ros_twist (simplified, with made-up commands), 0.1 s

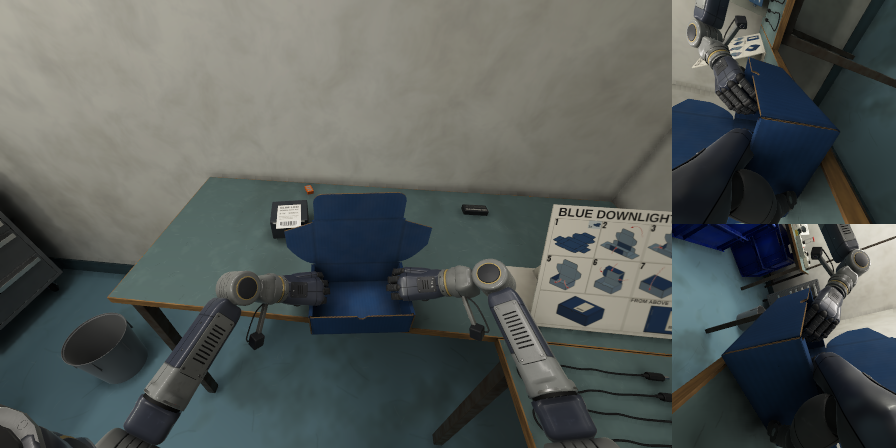R 558 -109 31, 50 25 -83, -24 96 14, 14, tips 15 28 124, 21 58 125, 4 56 125, -12 57 122, -27 59 109. L 526 112 22, 55 -4 -84, -7 99 -9, 4, tips 13 -35 123, 21 -55 123, 3 -54 125, -13 -55 121, -28 -56 109. Base. Camera 117 9 645, 75 8 -66, 11 -99 0

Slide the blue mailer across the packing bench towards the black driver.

right_twist: {linear: {x: 0.001, y: -0.002, z: -0.034}, angular: {x: 0.09, y: -0.07, z: 0.12}}
right_gripper: {position: 0.010}
right_thumb: {thumb_x: 0.000, thumb_y: 0.000, thumb_z: 0.000}
right_index: {index_x: 0.000, index_y: -0.012, index_z: 0.000}
right_middle: {middle_x: 0.000, middle_y: -0.015, middle_z: 0.000}
right_ring: {ring_x: 0.000, ring_y: -0.015, ring_z: 0.000}
right_little: {little_x: 0.000, little_y: -0.011, little_z: 0.000}
left_twist: {linear: {x: 0.000, y: 0.000, z: 0.000}, angular: {x: 0.00, y: 0.00, z: 0.00}}
left_gripper: {position: 0.000}
left_thumb: {thumb_x: 0.000, thumb_y: 0.000, thumb_z: 0.000}
left_index: {index_x: 0.000, index_y: 0.000, index_z: 0.000}
left_middle: {middle_x: 0.000, middle_y: 0.000, middle_z: 0.000}
left_ring: {ring_x: 0.000, ring_y: 0.000, ring_z: 0.000}
left_little: {little_x: 0.010, little_y: 0.006, little_z: 0.001}
cmd_vel: {linear: {x: 0.000, y: 0.000}, angular: {z: 0.00}}
